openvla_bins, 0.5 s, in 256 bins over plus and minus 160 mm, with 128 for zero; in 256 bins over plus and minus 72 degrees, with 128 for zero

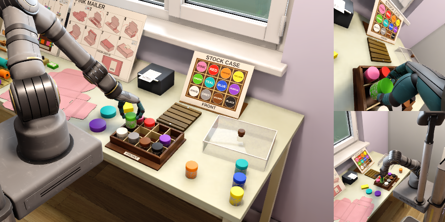R -126 16 1358, -1 81 58, 99 -5 9, 33, tips 13 16 104, 18 61 105, 3 61 105. Base. Camera 894, 2 -81 -58

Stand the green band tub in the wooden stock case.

125 137 133 126 127 130 57 128 128 128 128 128 128 128 128 128 128 128 128
